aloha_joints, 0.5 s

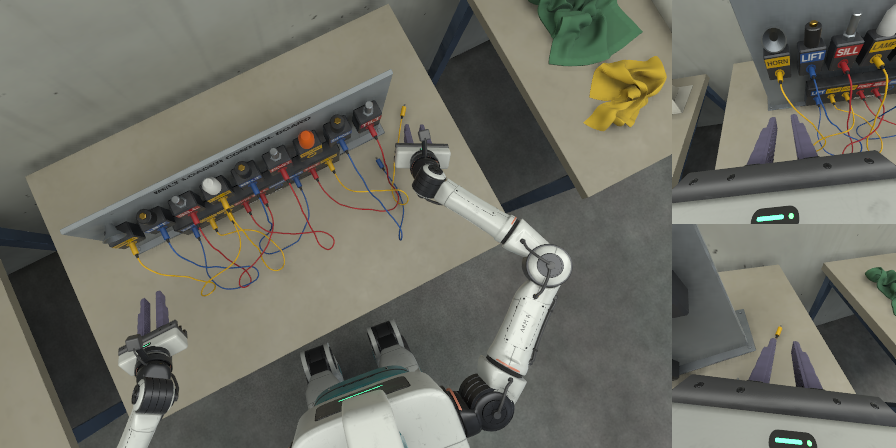R joints 102 46 -111 83 -123 58 72, 698 -366 112, 66 -25 -71, -35 -94 0, 29. L joints 123 85 -100 128 -109 77 52, 487 381 239, 70 9 -70, 13 -99 0, 26. Torso joints 306. Base. Camera 398 -32 1284, 11 -4 -99, -34 -94 0
[2.154, 1.483, -1.751, 2.239, -1.894, 1.352, 0.903, 0.21, 1.784, 0.807, -1.946, 1.453, -2.146, 1.007, 1.255, 0.23, 0.306, 0.000, 0.000, 0.000]

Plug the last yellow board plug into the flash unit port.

[2.154, 1.484, -1.750, 2.239, -1.893, 1.351, 0.902, 0.21, 1.656, 0.641, -1.938, 1.196, -2.171, 0.949, 1.304, 0.23, 0.306, 0.000, 0.000, 0.000]
